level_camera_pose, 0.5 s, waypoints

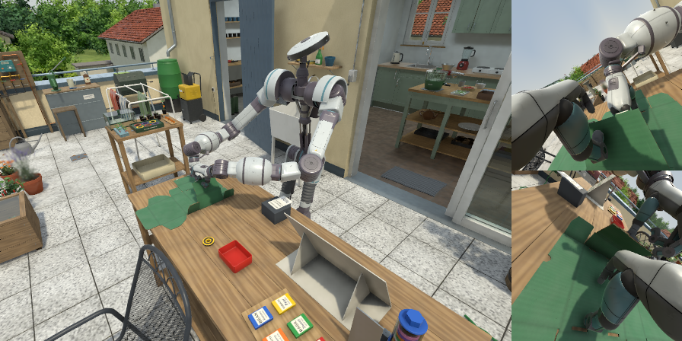R -363 911 1409, -8 100 -4, 41 0 -91, 49, tips 20 8 153, 21 102 154, 9 54 91. L -348 800 1309, -38 89 24, 75 45 -48, 27, tips 24 -26 133, 25 -91 135, 8 -54 93. Base. Camera 934, -1 49 87, 100 2 0
R409728602492600496541500409049t500500500i500500500m500500500 L413700577462589524575545452027t500500500i500500500m500500500 B500500500

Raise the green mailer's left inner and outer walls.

R410732603493600497541501409048t501503500i501502501m500500499 L408705583462589524575545452027i500499501m500500501
